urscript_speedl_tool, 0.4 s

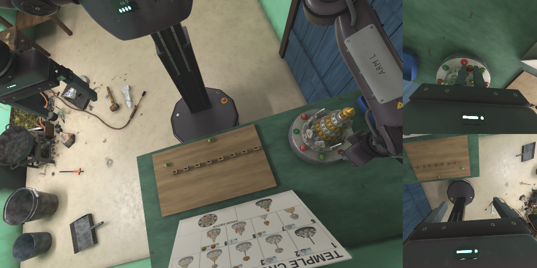R -358 322 197, 0 100 0, -97 0 -24, 110. L 329 675 137, -3 100 5, -83 0 -56, 17. Base. Camera 778, -18 93 32, 98 19 0

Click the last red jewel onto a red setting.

speedl(in_tool([0.000, -0.001, 0.000, 0.00, 0.00, 0.00]), a=5) # right
rq_move(0) # right
speedl(in_tool([-0.010, -0.035, 0.074, 0.00, 0.00, -0.02]), a=5) # left
rq_move(255) # left
set_base([0.000, 0.000, 0.000])
